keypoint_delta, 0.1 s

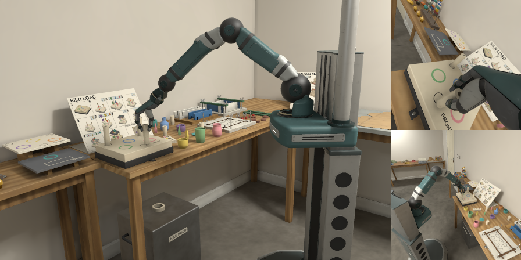R -243 383 1513, 0 100 0, -96 0 30, 19, tips 15 28 124, 21 59 126, 4 64 125. Base. Camera 1326, -1 25 97, 100 3 0

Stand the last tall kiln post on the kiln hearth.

R492486494486500504515500495t502509498i499494498m500499500 B500500500
